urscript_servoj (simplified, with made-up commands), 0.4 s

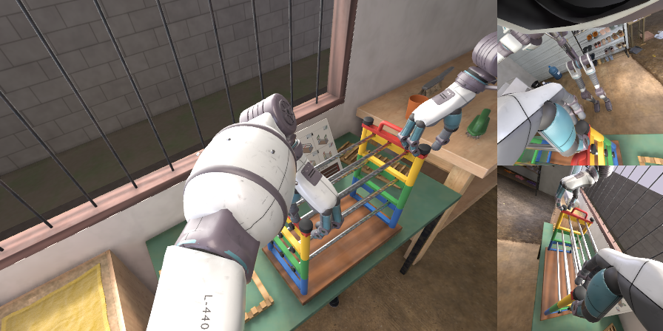R joints 100 62 -83 112 95 -63 -8, 623 -209 416, -5 -7 -100, 54 84 -9, 34, tips 21 30 153, 33 85 155, 9 85 154. L joints 112 45 -99 92 126 -98 -108, 623 211 416, 9 4 -100, 90 42 10, 34, tips 22 -31 153, 34 -85 155, 9 -85 155. Torso joints 543. Base. Camera 364 445 918, 68 -31 -67, -51 -85 -13
right: servoj([1.7488, 1.0822, -1.4461, 1.9632, 1.6573, -1.1026, -0.1324])
right: rq_move(182)
right: set_thumb([0.021, 0.030, 0.153])
right: set_index([0.033, 0.085, 0.155])
right: set_middle([0.009, 0.085, 0.154])
left: servoj([1.9482, 0.7843, -1.7257, 1.6008, 2.1989, -1.7027, -1.8808])
left: rq_move(183)
left: set_thumb([0.022, -0.031, 0.153])
left: set_index([0.034, -0.085, 0.155])
left: set_middle([0.009, -0.085, 0.155])
set_torso([0.543])
set_base([0.000, 0.000, 0.0000])

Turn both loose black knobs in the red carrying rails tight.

right: servoj([1.7103, 0.9711, -1.3886, 1.7669, 2.0000, -1.3567, -0.9633])
right: rq_move(183)
right: set_thumb([0.021, 0.031, 0.153])
left: servoj([1.9809, 0.9287, -1.7533, 1.7137, 2.1978, -1.3311, -1.2747])
left: rq_move(182)
set_base([0.000, 0.000, 0.0002])
